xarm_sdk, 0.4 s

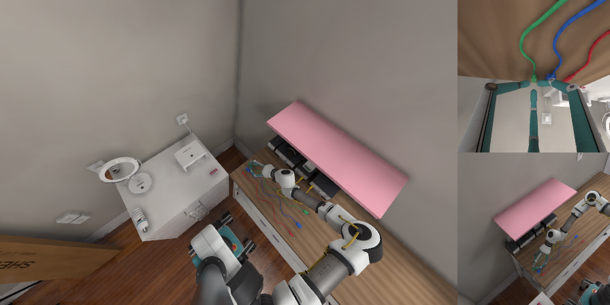R 516 259 791, -3 75 -66, -91 26 33, 16, tips 0 -16 199, 13 7 200, -11 6 200. Base. Camera 130 45 1758, 30 36 -88, 76 -65 0
arm.set_servo_cartesian([515.7, 259.3, 790.7, 153.9, 42.2, -123.9])
arm.set_gripper_position(79)
arm.move_thumb(0.0, -15.5, 199.3)
arm.move_index(13.3, 7.3, 199.6)
arm.move_middle(-11.3, 6.5, 199.8)
base.move(0.0, 0.0, 0.0)

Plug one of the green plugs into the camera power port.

arm.set_servo_cartesian([514.6, 261.3, 774.7, 153.9, 42.3, -123.9])
arm.set_gripper_position(80)
arm.move_thumb(0.0, -15.7, 199.5)
arm.move_index(13.7, 7.3, 200.0)
arm.move_middle(-10.9, 6.5, 199.7)
base.move(0.1, 0.0, 0.0)
